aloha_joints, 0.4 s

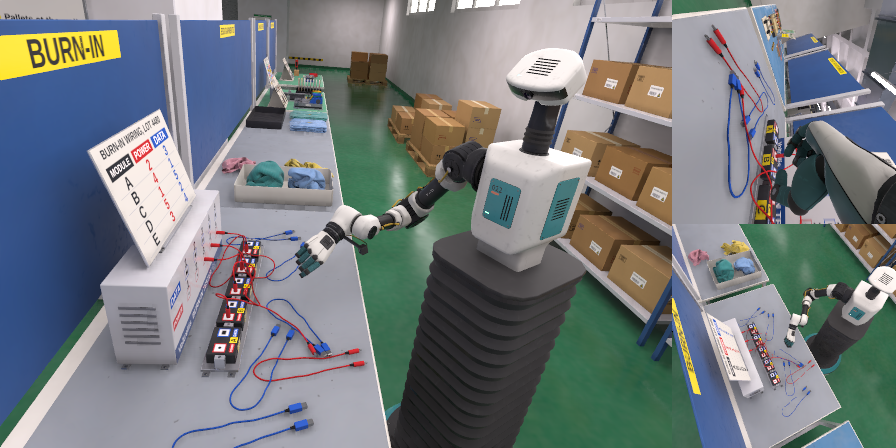R joints -15 40 125 32 -38 -35, 458 -318 962, 63 -23 -74, 60 75 27, 11, tips 17 29 107, 18 65 108, 6 44 74, -10 41 66, -21 39 60. Torso joints 402. Base. Camera 941 540 1619, -51 -74 -44, -84 54 8
[-0.256, 0.691, 2.181, 0.553, -0.662, -0.614, 0.11, 0.017, 0.029, 0.107, 0.018, 0.065, 0.108, 0.006, 0.044, 0.074, -0.010, 0.041, 0.066, -0.021, 0.039, 0.060, 0.402, 0.000, 0.000, 0.000]

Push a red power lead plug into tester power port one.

[-0.241, 0.670, 2.182, 0.555, -0.685, -0.632, 0.11, 0.017, 0.029, 0.107, 0.018, 0.065, 0.108, 0.006, 0.044, 0.074, -0.010, 0.041, 0.066, -0.021, 0.039, 0.059, 0.402, 0.049, 0.044, -0.063]
